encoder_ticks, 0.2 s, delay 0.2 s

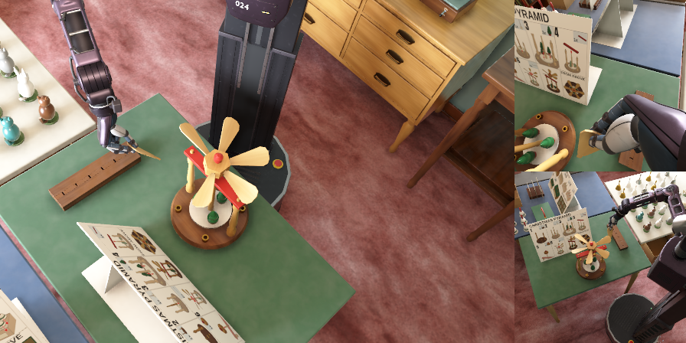R joints 91 56 -115 98 92 -43 88, 500 -180 245, -20 69 -70, 69 -41 -60, 0, tips 12 32 105, 20 42 106, 5 45 106, -8 34 48, -18 35 43. Torso joints 811. Base. Camera 1077 161 1284, -51 -2 -86, -28 95 14
3082,2686,736,3158,3092,1563,3045,0,12,32,105,20,42,106,5,45,106,-8,34,48,-18,35,43,811,0,0,2048

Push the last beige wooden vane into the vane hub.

3014,2610,869,2988,3393,1500,2857,0,15,45,101,19,38,104,5,40,103,-9,36,47,-18,35,43,811,0,0,2048
